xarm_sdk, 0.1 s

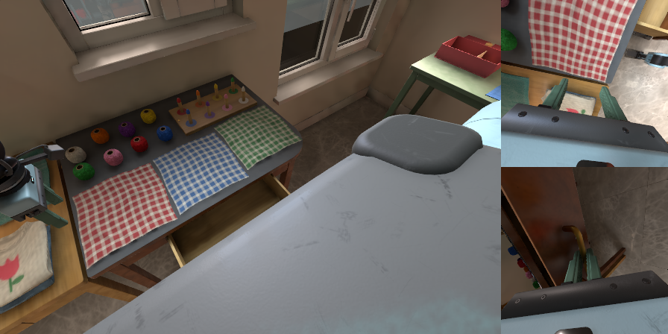R 264 -177 670, 73 0 -68, -68 0 -73, 10. L 576 190 903, -1 -1 -100, -100 0 1, 60. Base. Head -35 53. Camera 141 -42 1368, 49 -34 -80, -58 -82 0
right.set_servo_cartesian([264.1, -176.7, 670.2, -133.1, 0.1, -90.1])
right.set_gripper_position(76)
left.set_servo_cartesian([576.1, 190.4, 902.8, 179.6, -0.4, -90.1])
left.set_gripper_position(464)
base.move(0.0, 0.0, 0.0)
head.move(-35.3, 53.4)

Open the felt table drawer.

right.set_servo_cartesian([252.8, -175.9, 669.5, -135.0, 0.8, -90.6])
right.set_gripper_position(0)
left.set_servo_cartesian([575.7, 190.2, 903.6, 179.7, -0.4, -90.1])
base.move(0.0, 0.2, 0.0)
